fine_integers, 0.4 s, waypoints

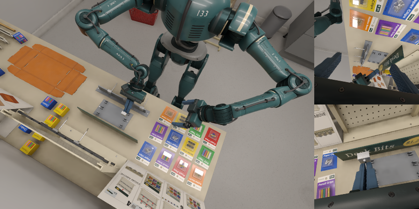R 520 -69 131, 71 -1 -70, 0 -100 1, 3. L 428 166 189, 1 -63 -77, 100 1 0, 110. Base. Camera 739 137 878, -39 -11 -91, -46 88 9
51986,-6867,13069,28917,100,12050,293,42840,16641,18884,18172,18255,-6458,11000,0,0,0

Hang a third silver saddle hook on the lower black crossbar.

65265,-5465,19034,29014,96,11981,2,42838,16640,18884,18171,18250,-6461,11000,-1,-1,0
